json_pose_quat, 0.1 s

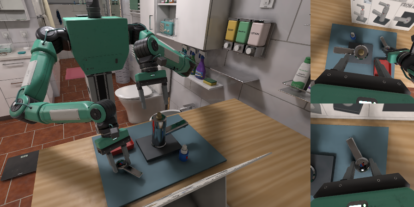R 735 -129 28, 43 8 -90, 18 -98 0, 43. L 671 46 203, 42 -4 -90, -12 -99 -1, 80. Base. Camera 1172 -239 531, -76 43 -49, 49 87 1
{"right": {"position": [0.735, -0.129, 0.028], "rotation": [0.023, -0.970, -0.090, -0.223], "gripper": 0.043}, "left": {"position": [0.671, 0.046, 0.203], "rotation": [0.009, 0.974, -0.060, 0.219], "gripper": 0.080}, "base": [0.000, 0.000, 0.000]}

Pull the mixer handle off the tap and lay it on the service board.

{"right": {"position": [0.735, -0.128, 0.026], "rotation": [0.023, -0.971, -0.091, -0.221], "gripper": 0.033}, "left": {"position": [0.672, 0.043, 0.199], "rotation": [0.009, 0.974, -0.042, 0.222]}}
